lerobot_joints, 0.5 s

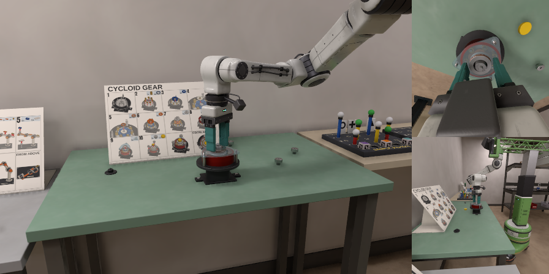R joints 11 60 -104 124 58 -96 76, 590 316 112, 0 0 -100, 64 -77 0, 57. Torso joints 535. Base. Camera -262 557 389, 93 -22 -28, -24 -97 -1
{"j1.pos": 10.5, "j2.pos": 59.9, "j3.pos": -104.3, "j4.pos": 124.3, "j5.pos": 57.7, "j6.pos": -96.2, "j7.pos": 76.5, "grip.pos": 60, "t1.pos": 534.5, "forward.pos": 0.0, "left.pos": 0.0, "turn_left.pos": 0.0}

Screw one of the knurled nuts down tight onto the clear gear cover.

{"j1.pos": 14.3, "j2.pos": 62.6, "j3.pos": -101.7, "j4.pos": 130.0, "j5.pos": 62.0, "j6.pos": -98.8, "j7.pos": 72.9, "grip.pos": 47, "t1.pos": 534.5, "forward.pos": 0.0, "left.pos": -0.2, "turn_left.pos": 0.0}
